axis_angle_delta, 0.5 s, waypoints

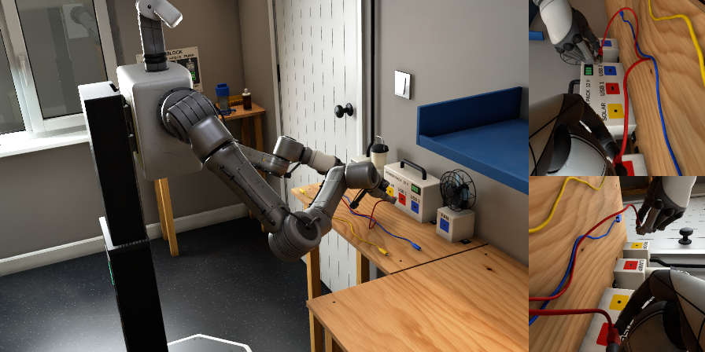R 701 -179 81, 74 -10 -66, 14 99 0, 4, tips 17 37 122, 19 64 123, 7 49 67, -11 47 59. L 667 72 74, 75 20 -63, -35 93 -12, 1, tips 18 -39 122, 19 -63 123, 7 -49 68, -11 -46 60. Camera -212 -1528 845, 32 87 -38, 93 -37 -7

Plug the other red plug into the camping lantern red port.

right position: 1.9 3.5 -2.4; rotation: 0.07 0.04 1.00 10.4; gripper: 0.0; thumb: 0.2 1.9 -0.8; index: 0.3 -1.6 -0.8; middle: 0.0 0.0 0.0; ring: 0.0 0.0 0.1
left position: 4.9 -0.7 -2.1; rotation: 0.19 0.05 -0.98 19.5; gripper: 0.0; thumb: 0.4 -2.8 -1.4; index: 0.6 2.6 -1.6; middle: 0.0 0.0 0.1; ring: 0.0 0.0 0.0
